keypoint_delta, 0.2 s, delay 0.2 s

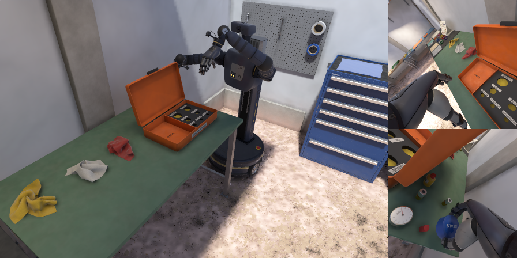R -181 896 1851, -11 99 9, -67 -1 -74, 53, tips 15 9 124, 24 77 125, 6 77 125, -10 43 56, -22 42 51. L 86 586 1439, 0 100 0, 71 0 70, 96, tips 15 12 123, 21 -106 124, 4 -106 125, -13 -107 122, -28 -104 102. Base. Camera 1803, 0 58 82, 100 -1 0

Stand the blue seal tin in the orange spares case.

R586488486491499490511500512t501514498i500493499m500493498r500499500l500500500 L500500500 B500500500
